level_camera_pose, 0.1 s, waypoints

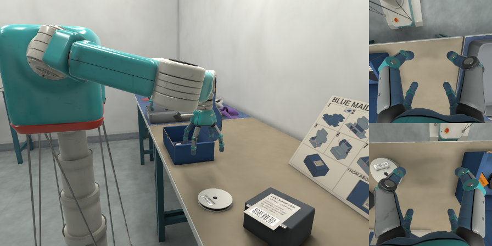R 62 311 765, 0 100 0, 50 0 86, 120, tips 0 -67 123, 66 0 123, 0 66 123, -66 0 123. L -134 291 1245, -1 100 0, -83 0 56, 85, tips 0 49 123, 50 0 123, 0 -49 123, -50 0 123. Base. Camera 1229, 0 29 96, 100 0 0
R515578441500600500550500586120t500500500i500500500m500500500r500500500 L466573561499600500417500556085t500500500i500500500m500500500r500500500 B500500500

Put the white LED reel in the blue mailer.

R522581413499600500549500587119 L466573561500600500418500557086t500499500i499500500m500501500r501500500
